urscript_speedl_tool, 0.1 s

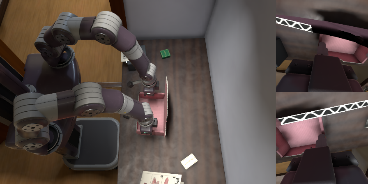R -11 1044 297, 8 100 -2, -9 -1 -100, 0. L 2 1045 482, 5 100 0, -8 0 -100, 0. Base. Camera 1119, -6 90 43, 100 6 0

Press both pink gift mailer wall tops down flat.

speedl(in_tool([0.022, 0.019, -0.120, 0.00, -0.02, 0.00]), a=5) # right
rq_move(255) # right
speedl(in_tool([0.019, -0.030, -0.140, 0.02, 0.03, -0.08]), a=5) # left
rq_move(214) # left
set_base([0.000, 0.000, 0.00])
